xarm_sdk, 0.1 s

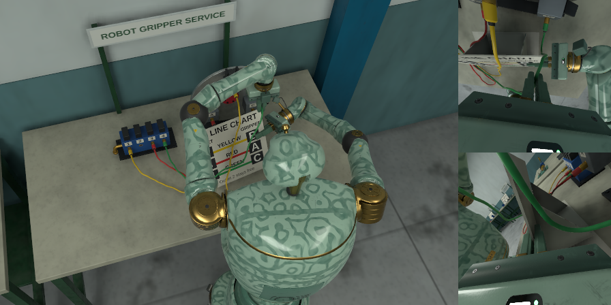R 489 31 139, -47 87 -18, 80 33 -51, 3. L 517 26 278, -6 -1 -100, 17 -99 0, 5. Base. Camera -507 252 1647, 52 -6 -85, -7 -100 3
right.set_servo_cartesian([488.5, 30.9, 138.9, -109.2, -57.5, 44.8])
right.set_gripper_position(20)
left.set_servo_cartesian([517.2, 25.8, 278.3, 179.8, 3.8, 9.7])
left.set_gripper_position(39)
base.move(0.0, 0.0, 0.0)

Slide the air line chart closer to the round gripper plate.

right.set_servo_cartesian([488.1, 30.6, 139.6, -108.7, -57.6, 44.4])
right.set_gripper_position(0)
left.set_servo_cartesian([517.1, 25.5, 278.5, 179.8, 3.7, 9.7])
left.set_gripper_position(1)
